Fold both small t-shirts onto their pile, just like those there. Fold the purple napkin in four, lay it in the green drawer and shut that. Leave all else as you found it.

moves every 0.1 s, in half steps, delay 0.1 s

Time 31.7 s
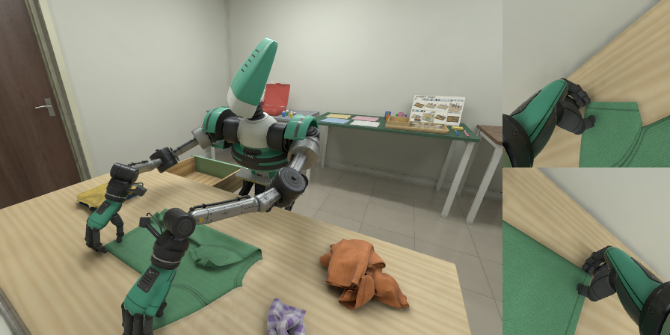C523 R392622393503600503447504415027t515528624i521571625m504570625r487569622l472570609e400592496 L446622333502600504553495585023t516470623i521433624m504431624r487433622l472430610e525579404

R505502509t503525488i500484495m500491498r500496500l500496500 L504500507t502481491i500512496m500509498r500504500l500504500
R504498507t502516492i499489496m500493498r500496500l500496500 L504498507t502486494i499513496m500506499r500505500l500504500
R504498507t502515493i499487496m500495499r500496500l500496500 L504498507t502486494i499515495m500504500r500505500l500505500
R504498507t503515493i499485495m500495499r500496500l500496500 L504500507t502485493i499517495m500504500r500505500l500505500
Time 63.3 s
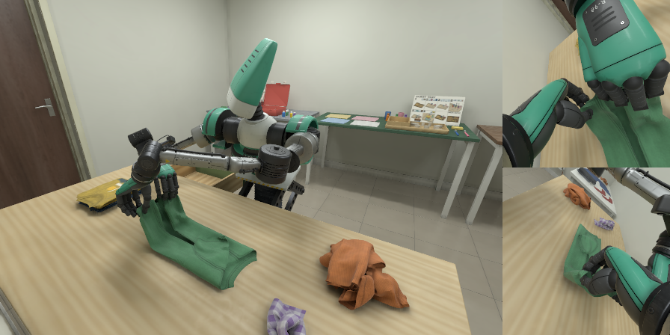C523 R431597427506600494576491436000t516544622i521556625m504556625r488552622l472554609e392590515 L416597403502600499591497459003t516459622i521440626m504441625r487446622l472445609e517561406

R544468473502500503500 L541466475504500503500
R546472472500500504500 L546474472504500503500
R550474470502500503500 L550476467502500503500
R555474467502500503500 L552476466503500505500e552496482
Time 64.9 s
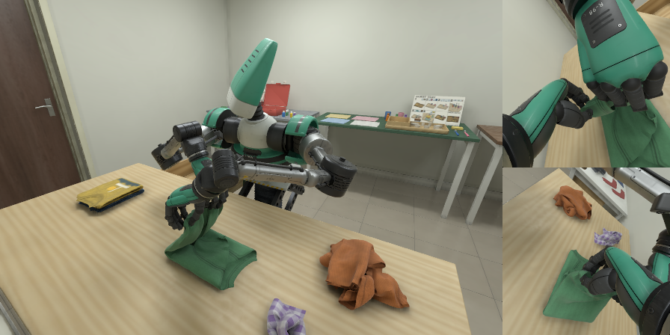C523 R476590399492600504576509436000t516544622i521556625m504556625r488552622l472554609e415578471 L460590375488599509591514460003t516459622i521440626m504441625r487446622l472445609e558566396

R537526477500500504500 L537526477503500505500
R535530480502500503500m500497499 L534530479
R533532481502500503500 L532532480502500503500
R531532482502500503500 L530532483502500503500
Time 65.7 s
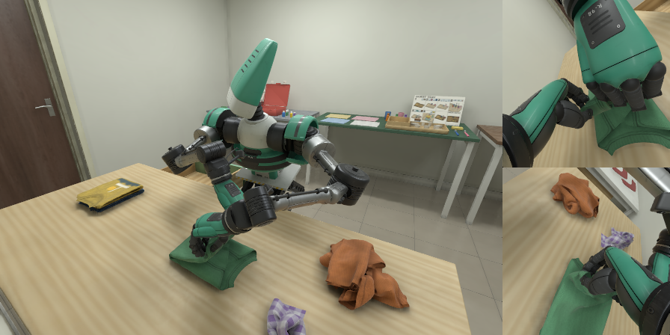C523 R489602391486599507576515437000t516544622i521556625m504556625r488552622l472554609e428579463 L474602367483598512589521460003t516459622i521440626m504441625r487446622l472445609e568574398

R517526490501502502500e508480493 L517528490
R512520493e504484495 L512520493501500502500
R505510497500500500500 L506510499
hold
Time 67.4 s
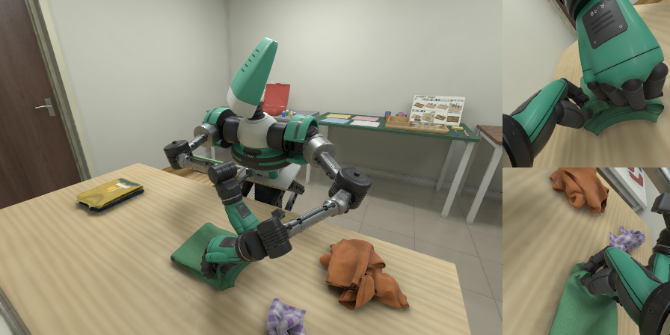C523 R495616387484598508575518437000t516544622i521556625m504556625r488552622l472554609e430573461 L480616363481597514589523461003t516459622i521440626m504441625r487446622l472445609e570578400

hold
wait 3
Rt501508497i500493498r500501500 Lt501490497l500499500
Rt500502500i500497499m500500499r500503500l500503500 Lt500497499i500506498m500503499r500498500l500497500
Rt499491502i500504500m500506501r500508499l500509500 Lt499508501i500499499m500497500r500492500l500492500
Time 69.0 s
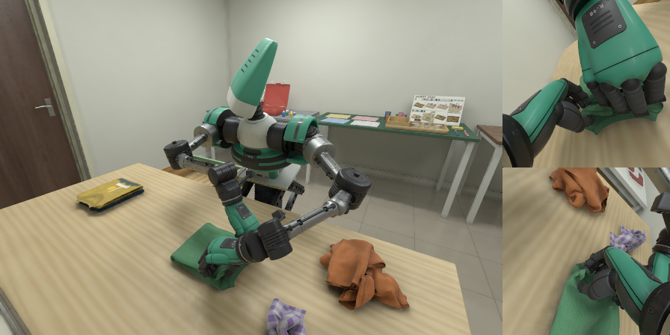C523 R496616387484598508575517437025t515527625i521566626m504567625r488567622l473569609e430573461 L481616363481597514589523461025t515473625i521433625m504433625r487432622l473431610e570578400

hold
hold
Rt500496500i500504500m500504500r500504500l500504500 Lt500504500i500495500m500495500r500496500l500495500
Rt500495500i500505500m500505500r500505500
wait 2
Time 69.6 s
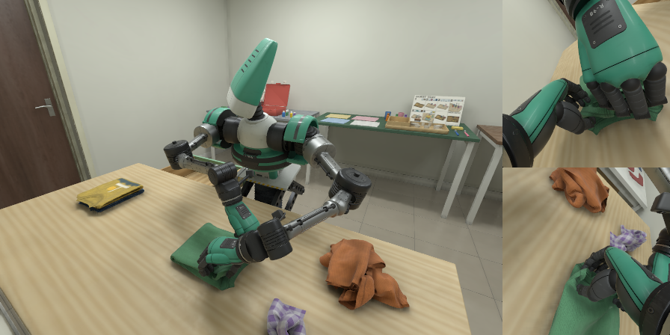C523 R496616387484598508575517437033t515523625i521571626m504571625r488571622l473573609e430573461 L481616363481597514589523461033t515477625i521429625m504429625r487428622l473426610e570578400

Rl500501500
hold
R504494500 L502496499
R512482493e509474492 L507490496
R516472491e511456491 L512482493
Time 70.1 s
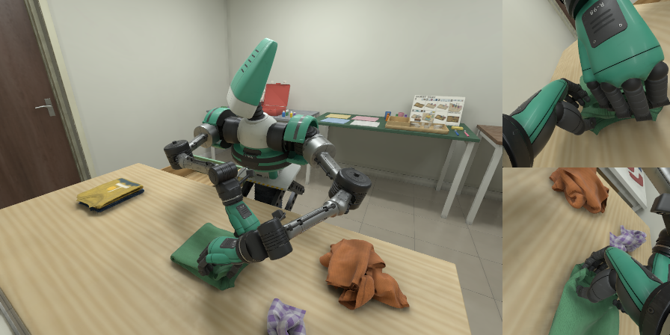C523 R496616387484598508575517437036t514521625i521572626m504573625r488573622l472575609e430573461 L481616363481597514589523461036t515478625i521428625m504428625r487428622l473425609e570578400

R512468493500504500500e508456493 L514478492
R508466498496510497500t500499500i500501500m500501500r500501500l500501500e496458500 L510474494497500499500t500501500r500499500
R499466503494518494500e481464506 L505474497495502496500
R494464510493526492500t500498500i500502500m500502500r500502500l500502500 L497468499493502492500t500502500i500498500m500498500r500498500l500498500
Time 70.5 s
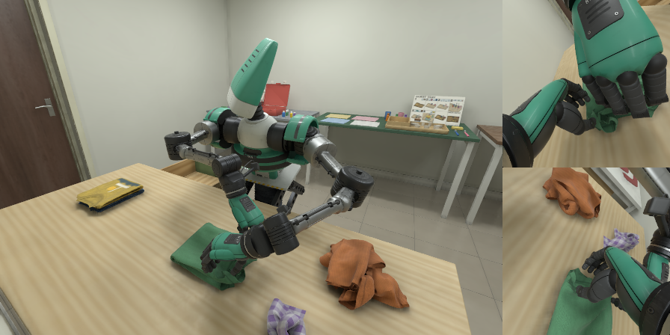C523 R498609385486599507572516432037t514521625i521573626m504573625r488574622l472575609e432563460 L483611361481597513589522461036t515479625i521428625m504428625r487427622l473425609e572576400

R491466517493528492500 L493468499493502488500
R488466523492528491500t501498500i500502500m500502500r500502500l500502500 L487466498490504487500t501503500i500498500m500497500r500498500l500498500
R482468529492526491500 L485466497490504487500
R477474533495524491500t500498500i500502500m500501500r500502500l500502500 L480466497490504487500t500502500i500498500r500498500l500498500
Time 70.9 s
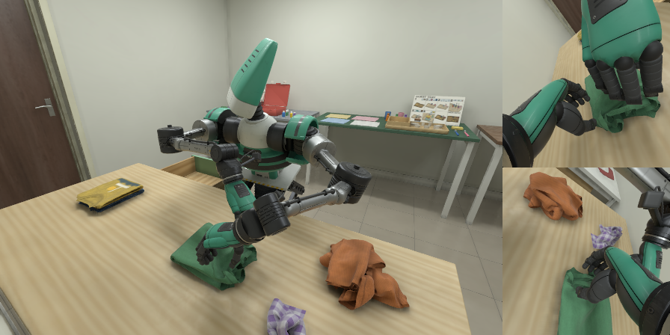C523 R496602389493600504557507418041t515519625i521575626m504575625r488576622l472577609e424558463 L482604360490599507590512457041t515481625i521425625m504425625r487425622l473423610e569572398

R475478537496524493500m500501500r500501500 L478468498491502489500
R472482536497522495500r500501500e459482532 L477472499492502491500t500501500m500499500
R471484535497518495500t500499500 L477476499494502490500t500501500r500499500
R481490527498512497500 L482482501496502493500
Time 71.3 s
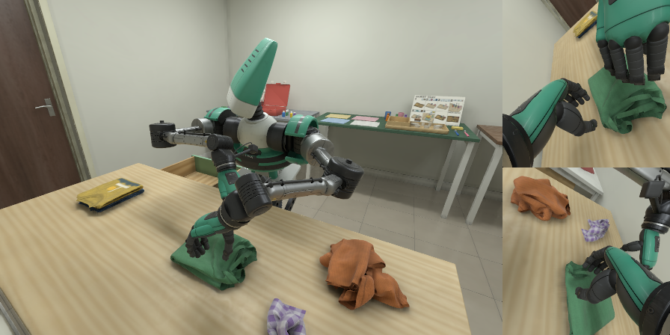C523 R491597397499600501542501409044t515517625i521576626m504576625r488577622l472579609e414556470 L477598360498600501589503455044t515482625i521424625m503424625r487423622l473421610e562567397

R492496514
hold
hold
hold
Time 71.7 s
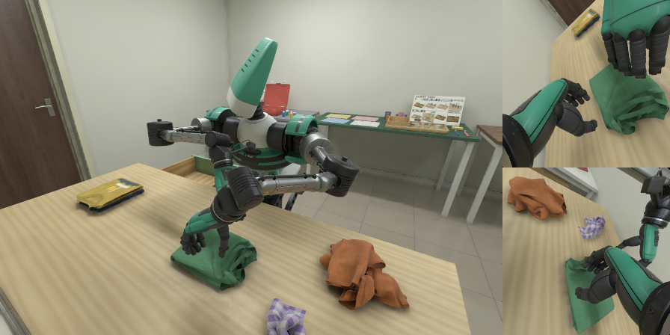C523 R489597399500600500539500408045t515517625i521576626m504576626r488577622l472579609e411555473 L476597360500600500589500455044t515483625i521424625m503423625r487423622l473421610e558566396

B499500496
B498500483
B496501466
B493502452
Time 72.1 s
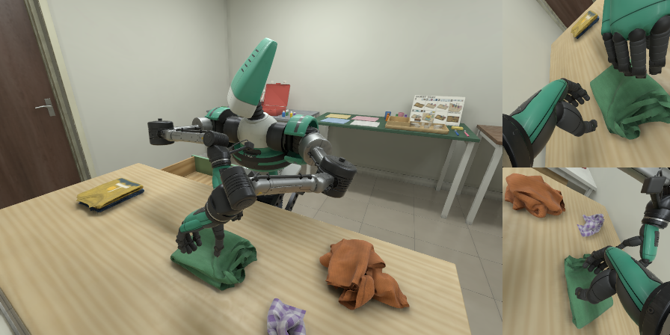C523 R485597401500600501536501407045t515517625i521577626m504576626r488577622l472579609e410555476 L471597361500600501588500452044t515483625i521424625m503423625r487423622l473421610e556566396

B492502441
B492502436
B492502437
B492502444
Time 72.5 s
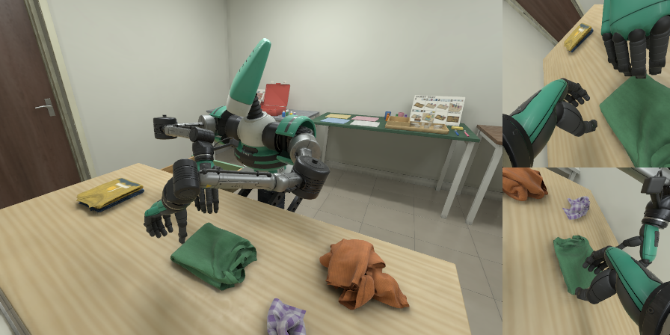C523 R468597411500600500519500402045t515517625i521577626m504576626r488577622l472579609e407555496 L447597375500600500578500437044t515483625i521424625m503423625r487423622l473421610e538566393

B494502456
B496501472
hold
R499500498
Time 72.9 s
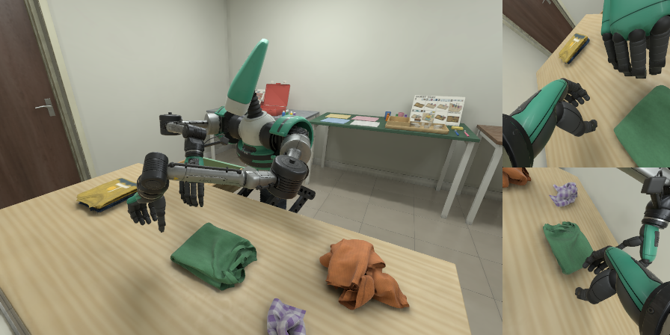C523 R458597419500600500508500400045t515517625i521577626m504576626r488577622l472579609e407555513 L433596385500600500570500429044t515483625i521424625m503423625r487423622l473421610e523566394

hold
hold
hold
R501498502500508500500 L502498499
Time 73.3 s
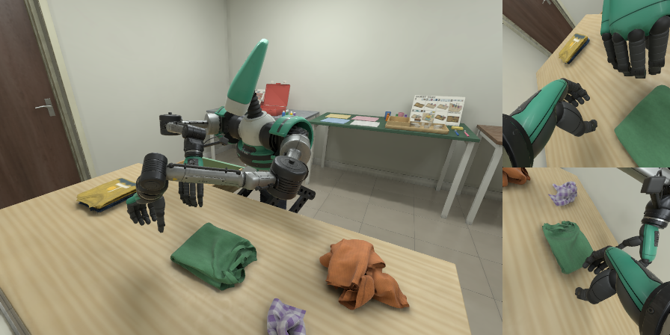C523 R458597418500600500508500400045t515517625i521577626m504576626r488577622l472579609e407555514 L433597385500600500570500429044t515483625i521424625m503423625r487423622l473421610e523566394

R501500502499516498500 L503500494499502498500
R504500503501520497500 L507500492501504497500
R502500503502522499500 L507500492501504497500
R504500503502524499500 L507500492500504496500
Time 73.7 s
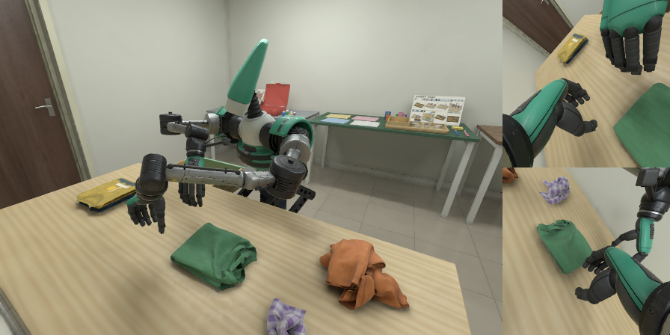C523 R458597419502600500496501400045t515517625i521577626m504576626r488577622l472579609e408554513 L434597384501600501569500427044t515483625i521424625m503423625r487423622l473421610e522565394

R504500503499526498500 L507500492
R504500503501528497500 L507500492498504497500
R503500501502528499500 L507500492500504496500
R503500501502530499500 L507500492500504496500
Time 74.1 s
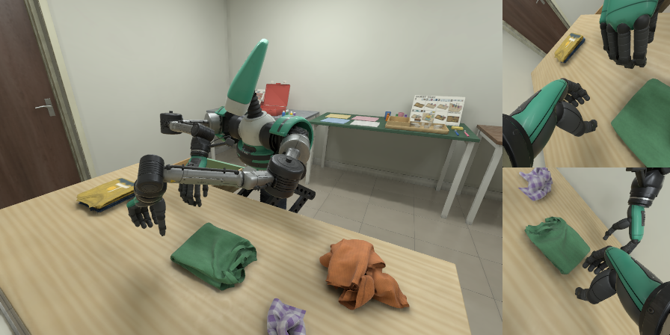C523 R459597419503600500476501403045t515517625i521577626m504576626r488577622l472579609e409553511 L435597382504600500567497426044t515483625i521424625m503423625r487423622l473421610e521565394

R504500500501532497500e514486483 L507500492500504496500
R504500500501534497500 L509502492500504496500
R506500499501534497500 L510502494500504496500
R506500499501536497500 L509504495500504496500
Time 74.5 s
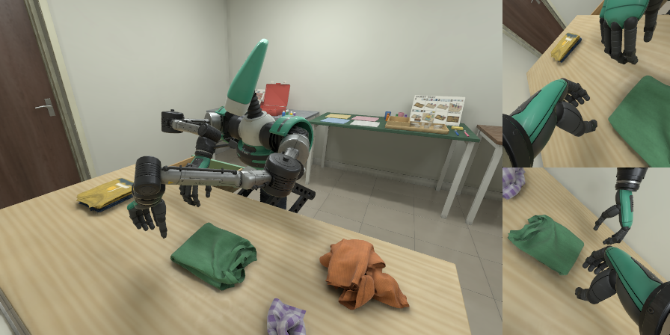C523 R459597419505600500453502412045t515517625i521577626m504576626r488577622l472579609e412551507 L437598380508600500564495424044t515483625i521424625m503423625r487423622l473421610e519564395

R506500499502536499500 L509504495500502496500
R504500500502536499500 L510506497499502494500
R506502499501536497500 L510506497499502494500
R505502497501538497500e526492474 L511508499499502494500
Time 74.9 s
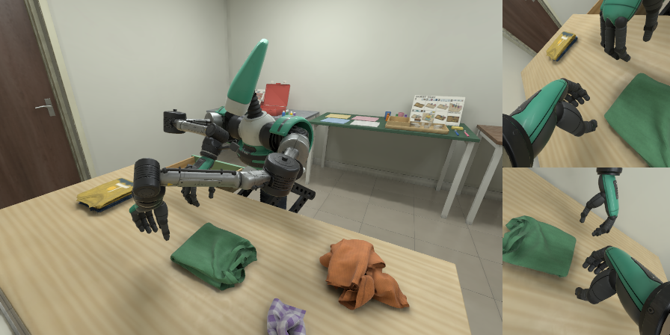C523 R460597419506600499431503428045t515517625i521577626m504576626r488577622l472579609e416550502 L439599379512599500563492422044t515483625i521424625m503423625r487423622l473421610e518564395

R505502497501536497500 L511510499499502494500
R507502496500534496500 L511510499499502494500
R506506494497534495500 L510510501499502494500t500501500i500499500l500499500
R505510493496534493500 L510512501499502494500
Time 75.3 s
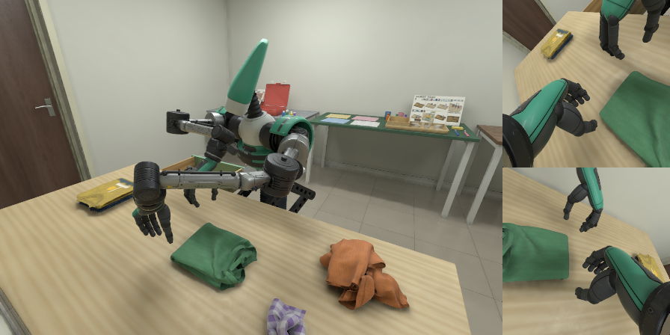C523 R462598418509600496414506449045t515517625i521577626m504576626r488577622l472579609e421549497 L442601379516599499561489422044t515483625i521424625m503423625r487423622l473421610e518564395

R504512491496532493500 L510512501500502496500
R504514486496530493500 L511512503500502496500
R505518484493528492500m500501500l500501500 L511512503499502494500
R504520482493528492500 L511514503
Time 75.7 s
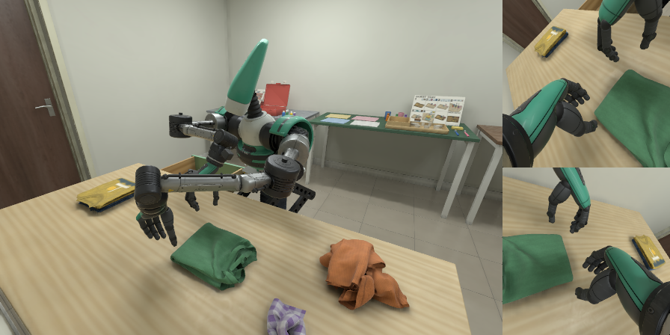C523 R463601415513599490405509471045t515517625i521577626m504576626r488577622l472579609e425552493 L444604379520598498559486421046t515484625i521423625m503423625r487423622l473420610e519565395

R502520483496528493500e521510484 L510514506500500496500
R504520482497526495500 L510512506500502496500
R504520482495524496500 L509512504500502496500
R504520482494522494500 L509512504500500496500
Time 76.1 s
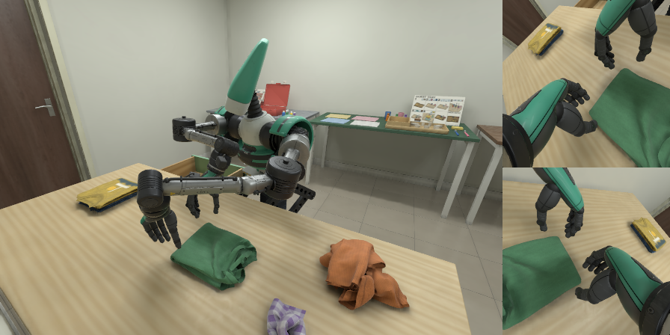C523 R463605410515598484401513490045t515517625i521577626m504577626r488577622l472580609e429555490 L446607380523597497558484420046t515484625i521423625m503423625r487423622l473420610e520566395

R502518483494520494500 L507510505500500496500
R503514485497518495500 L506508506
R503512489498514497500 L506508506499502498500
R502508495499508498500
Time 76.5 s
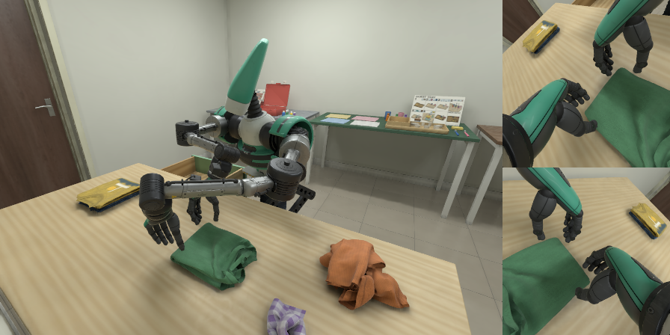C523 R464609407516596479402517504045t515517625i521577626m504577626r488577622l472580609e433558487 L448609381526597497557482420046t515484625i521423625m503423625r487423622l473420610e521567394

hold
hold
R500498500498500501500
hold
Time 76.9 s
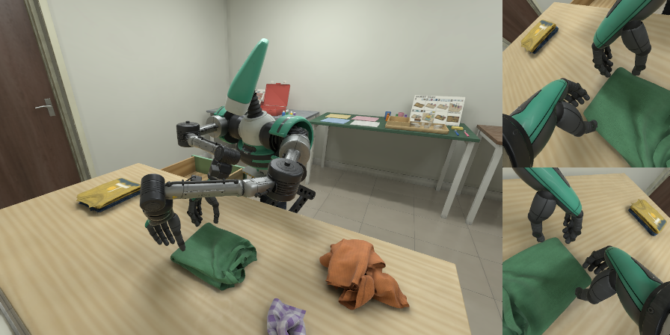C523 R464610406516596478402518506045t515517625i521577626m504577626r488577622l472580609e434559486 L448610381526596496557482420046t515484625i521423625m503423625r487423622l473420610e521568394

hold
R497506504501500502500 L497506504
R491512505 L495512507501500502500
R490518506504500503500 L496518509502500503500
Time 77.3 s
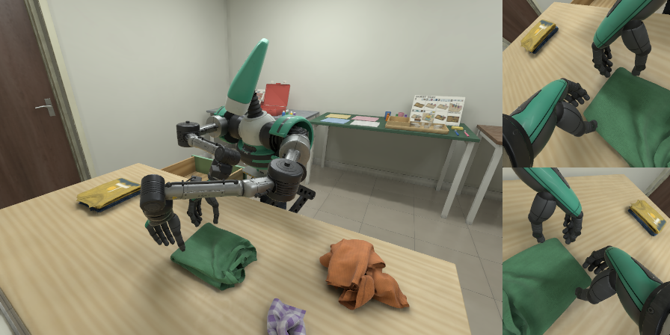C523 R464611406515596478402517506045t515517625i521577626m504577626r488577622l472580609e434559486 L448611381526597496557482420046t515484625i521423625m503423625r487423622l473420610e521568394

R490520506505500504500 L495522507503500505500
R493522504503500505500 L497524504503500505500
R497524502 L499524503502500503500
R498526501501500502500 L501524502
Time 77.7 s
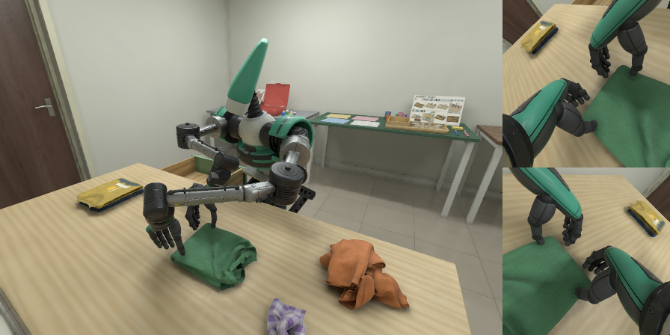C523 R461615407512597480401514507045t515517625i521577626m504577626r488577622l472580609e434561486 L447616383523597498557485419046t515484625i521423625m503423625r487423622l473420610e522571394

R500524500e503504498 L503524501501500502500e503504498
R503520501 L502520499
R504516500 L502514499
R502510499 L502510499
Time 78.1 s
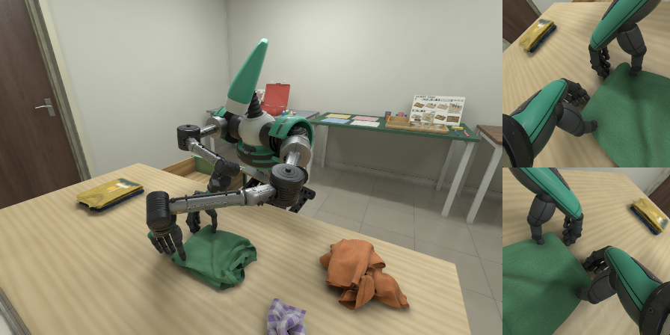C523 R462620407512597480401513507045t515517625i521577626m504577626r488577622l472580609e434563486 L447620383522598499557486419046t515484625i521423625m503423625r487423622l473420610e523572394

hold
R500502500 L502504499m501499500
Rt500499500r500501500
Rt500502500i500498500m500498500r500498500l500498500 Lt500497499i500502500m500502500r500503500l500501500
R502502499t500506499i500496499m500499500r500494500l500493500 L503504498t500496499m500500501r500506500l500506500
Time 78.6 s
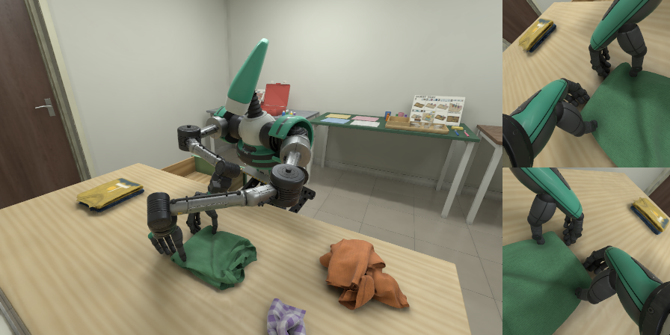C523 R462621407512597480401513507045t515517625i521576626m504577625r488577622l472580609e435563486 L447621383521598499557486419045t515484625i521423625m504424625r487423622l473420610e523572394

R504502500t501512498i499494499m500497500 L504504495t500491499i499504500m500502500
R504502500t501517496i499491498m500496499r500495500l500495500 Lt501485498i499507499m500503500
R504500500t501518496i500491498m500494499r500497500 L504504495t501481496i500509498m500506499r500502500l500502500
R504500500t501514497i500492499m500494499r500496500l500497500 L504502495t501483496i500509498m500506499r500503500l500503500
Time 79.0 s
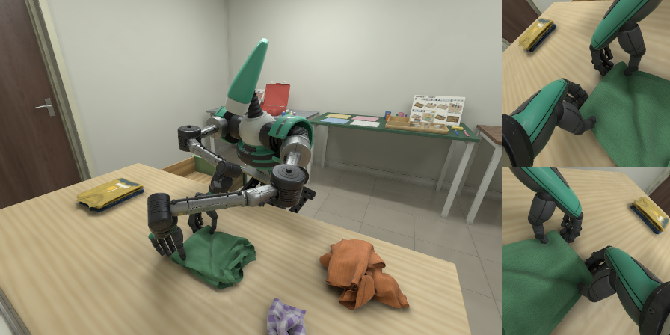C523 R462621407512597480401513507025t516531622i521568624m504573624r488571622l472572609e435563486 L448621382522598499557486419030t516473623i521429625m504426625r487429622l473426610e523572394

R504500500t500506499r500496500l500496500 L503502496t500488497i500507499m500506499r500504500l500505500
R504500500t499497502i500499501r500495500l500495500 L503502496t500492498i500506499m500505499r500504500l500505500
R504500500t499495502m500498501r500496500l500495500 L503502496t500494499i500506500m500505500r500504500l500504500
R506500499t499497501i500498500r500497500 L503500496t500494499i500506499m500504500r500504500l500503500
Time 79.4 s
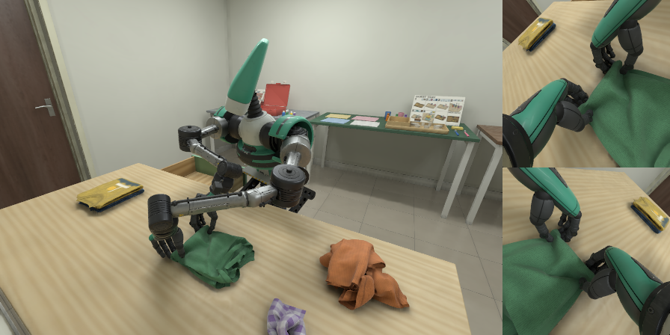C523 R463621407512597480401513507015t516537622i521564624m504568624r488565622l472567609e435563485 L448621381522598499557486419012t516461620i521435624m504433624r487433622l472432610e524572394

R506500499m500498501r500498500l500497500 L503500496t500493498i500507499m500504500r500504500l500503500
R506500499t500501500i500497500m500498500r500498500 L504502495t500493498i500507498m500504499r500504500l500504500
R504500500r500498500 L504502495t500492497i499508498m500505499
R504500500i500497499r500498500l501499500 Lr500502500l500502500
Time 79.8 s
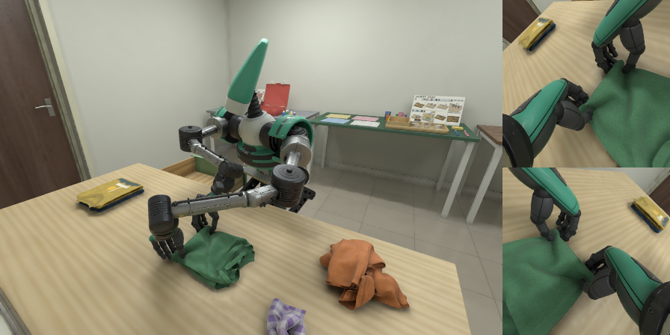C523 R464621407512597480401513507014t516536622i521563625m504566625r488562622l472564609e436564485 L449621381522598499557486419008t517460621i521437624m504436624r487438622l472436610e524572394

Rt500502500m500498499r500498500l501498500
Ri500497499 Li500508498r500502500l500501500
Rm500499500l500499500 Lt500492498m500504499
Li500509498l500501500
Rm500499500 Lt500491497l500502500
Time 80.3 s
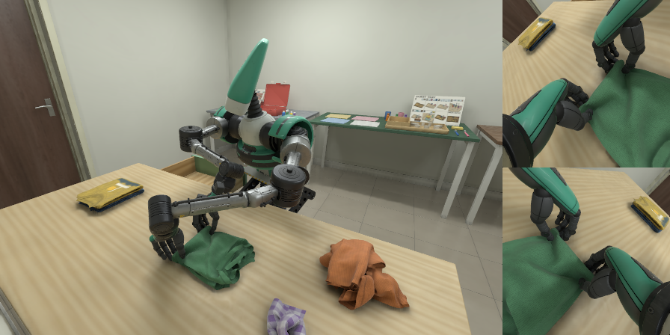C523 R465621407512597480401513507012t516537622i521562624m504564625r488560622l473562609e437564485 L449621380522598499557486419007t517459621i521437625m504437624r487440622l472438610e524572394

Ri500497500 Li499510498m500505499r500502500
Rr500499500l500499500 Lt500490496i499510497
Rt499502500m500499500 Lr500502500l500501500
Ri500496499 Li500510497m500505498
Rm500498500r500499500l500499500 Lt500489496
Rt499503499i499496499 Li500510497r500502499l500501500
Rt500505499i499495499m500498500r500499500l500499500 Lm501505498
R502498499t500508497i499493498m500497499r500499500 L502500499
R503488501501500502500t500510497i500492498m500497499r500499500l500499500 L503492498i499511497
R503478501t500507498i500493498r500499500l500499500 L505480497501498502500
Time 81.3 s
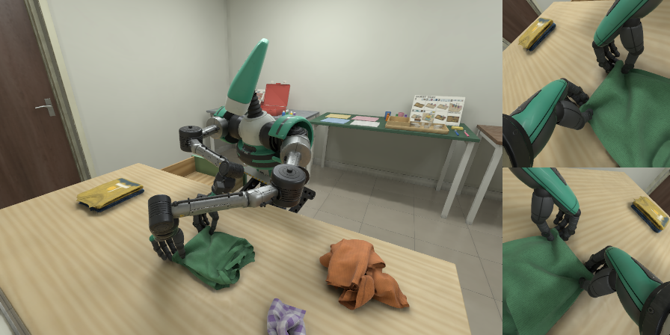C523 R465621407512597480401513507008t516539622i521561625m504562625r488558622l472560609e437564485 L449621380522598499557486419006t517459622i521438625m504438625r487443621l472441610e524572394

R503472501501498502500t500502500i500496499m500499500r500499500l500499500 L503470498502498503500
R503468501502498503500r500499500l500499500 L503466498t500488496m500505499l501501500
R503464501r500499500l500499500 L503464501502498503500t500491497i500509497
R503462501502500503500i500495499m500498500r500499500l500499500 L503464501t500497499i500506498m500503499r500501500
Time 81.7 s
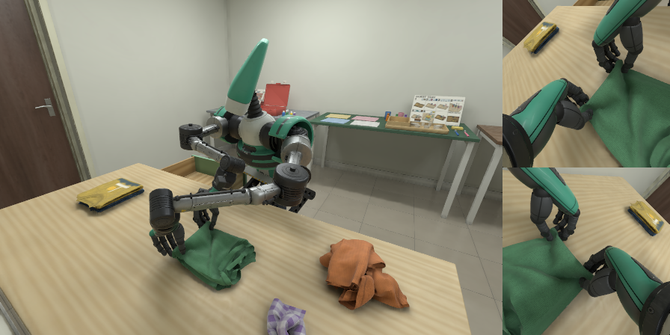C523 R465615407510598481401511506007t516539623i521560625m504561624r488557622l472559609e437561484 L450615380520598500558488420006t517459622i521438625m504439625r487443621l472441610e525571394

R501460502503498505500 L503462501504500503500r500502500l500501500
R501460502t500504499r500499500l500499500e504470500 L503458501503498505500t499497499m500503499
R504458503502498503500i499495499r500499500 L503456501502498503500t499496499
R504454503503498505500l500499500e509466500 L504456500502498503500e505480497
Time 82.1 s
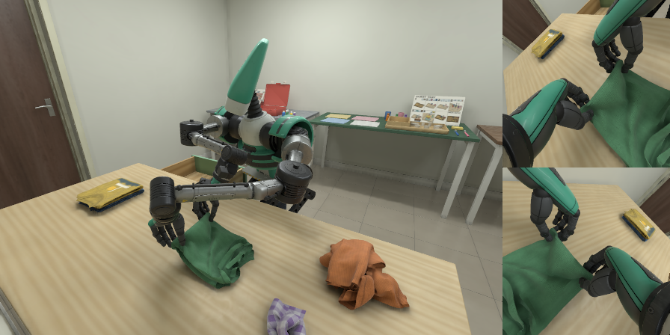C523 R465607407508598483401509506007t516538623i521560625m504560625r488556622l472558609e438556484 L450607380517598502560491420007t517461623i521439625m504440625r487445621l473443610e527569393

R502452503503498505500m500498499r500499500e510458501 L504454503503498505500t500494498i500506498m500503499
R500452504503498505500t500505498i500494498l500499500e510462501 L504452503503498505500t500492497i500507498
R500450504503496505500e509460504 L504450503505496504500t500490497i500508498m500504499
R498446505503492505500m500498500e506452510 L504448500503492505500t500488496i499509497m500504498
